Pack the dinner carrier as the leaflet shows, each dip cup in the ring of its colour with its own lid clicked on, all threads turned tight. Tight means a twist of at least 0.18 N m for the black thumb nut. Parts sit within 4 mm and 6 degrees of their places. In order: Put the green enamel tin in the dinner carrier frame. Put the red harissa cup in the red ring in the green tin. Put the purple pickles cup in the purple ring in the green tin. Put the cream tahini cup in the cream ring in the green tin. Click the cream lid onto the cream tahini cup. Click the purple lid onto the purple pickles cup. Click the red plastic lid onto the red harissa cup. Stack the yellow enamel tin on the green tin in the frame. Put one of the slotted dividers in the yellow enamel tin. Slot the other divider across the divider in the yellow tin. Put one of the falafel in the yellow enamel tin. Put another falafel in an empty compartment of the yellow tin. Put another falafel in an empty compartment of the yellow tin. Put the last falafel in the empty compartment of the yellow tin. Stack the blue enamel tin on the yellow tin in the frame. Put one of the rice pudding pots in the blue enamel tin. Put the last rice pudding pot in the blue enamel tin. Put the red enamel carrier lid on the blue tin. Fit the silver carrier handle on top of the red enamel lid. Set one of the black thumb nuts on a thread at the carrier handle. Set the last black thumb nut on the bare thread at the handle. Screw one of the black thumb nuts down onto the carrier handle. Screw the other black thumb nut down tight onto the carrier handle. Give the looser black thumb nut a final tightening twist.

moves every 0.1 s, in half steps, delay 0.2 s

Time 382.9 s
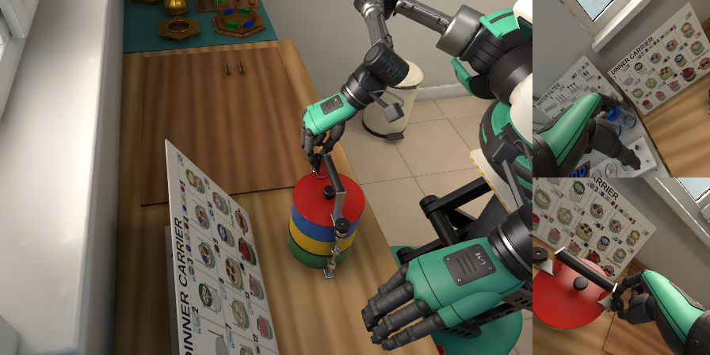C548 R531655403501600498402501482002t503535625i528560626m506544570r490540563l478541557e568611495 L549624308501600499598499518096t515512623i521394624m504394625r487393622l472396602e636626285

Rt511507498i494493498
Rt510508497i494492497m500500501
Rt508509497i496491497
Rt504499500i497501500
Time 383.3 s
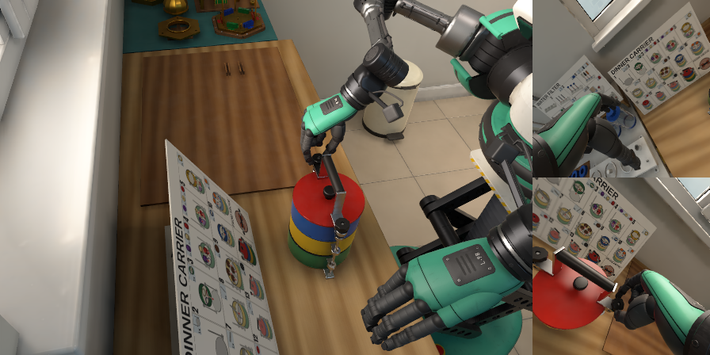C548 R531655403501600498402501482008t509531624i521564626m506544570r490540563l478541557e568611495 L549624308501600500598499518096t515512623i521394624m504394625r487393622l472396602e636626285

Rt502496500i499504500
Rt501495500i499505500
Rt497496500i503504500
Rt489499500i509501500
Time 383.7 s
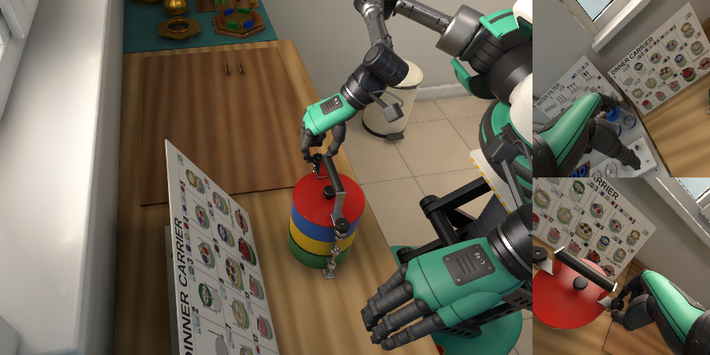C548 R531655403501600498402501482012t516528624i515567626m506544571r490540563l478541557e568611495 L549624308501600499598499518096t515512623i521394624m504394625r487393622l472396602e636626285

Rt484504500i515496500
R500500500t484508500i514492500
Rt492509500i508491500
Rt501510500i500491499
